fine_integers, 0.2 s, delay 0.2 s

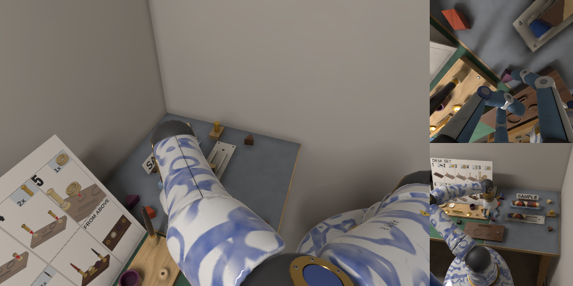R 450 -71 49, 0 0 -100, -100 -1 0, 41, tips 0 28 102, 25 14 147, -25 14 146. Base. Camera 348 259 606, 8 -73 -67, -100 -9 -2
45021,-7072,4905,22359,-22066,-87,4108,0,2838,10231,2492,1412,14669,-2494,1399,14618,0,0,0

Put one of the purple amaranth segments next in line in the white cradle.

44992,-7057,4731,22463,-21987,-47,4095,0,2839,10227,2486,1401,14674,-2487,1390,14623,2,5,-1
